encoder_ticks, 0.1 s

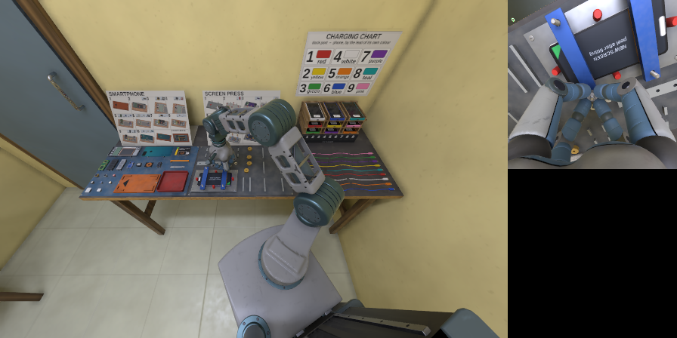R joints 63 -86 39 85 0 57 26, 551 22 56, 0 0 -100, 100 -6 0, 12, tips 0 -16 157, 16 0 156, 0 15 156, -16 0 156. Torso joints 535. Base. Head -27 52. Camera 7 129 717, 55 -28 -79, -45 -89 0
2770,1072,2489,3013,2051,2691,2341,12,0,-16,157,16,0,156,0,15,156,-16,0,156,535,0,0,2048,1746,2640

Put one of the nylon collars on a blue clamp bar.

2770,1071,2489,3013,2051,2691,2341,12,0,-15,156,17,0,156,0,16,156,-16,0,157,535,0,0,2048,1746,2639
